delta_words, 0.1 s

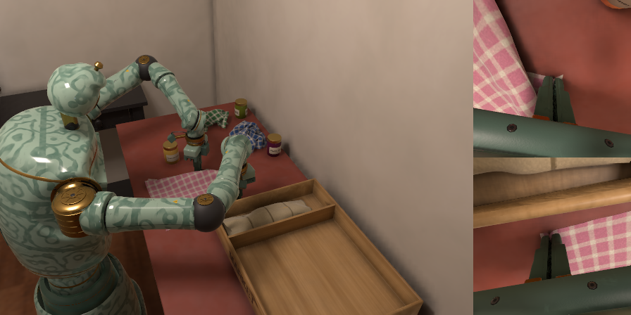R -5 888 954, 1 100 -1, -91 0 -42, 2. L -148 887 1118, 0 100 0, 31 0 95, 2. Base. Camera 906, 0 60 80, 100 1 0

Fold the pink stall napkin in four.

R up 19 cw 1 open 1 L right 1 up 20 away 3 cw 3 open 1 B500500500
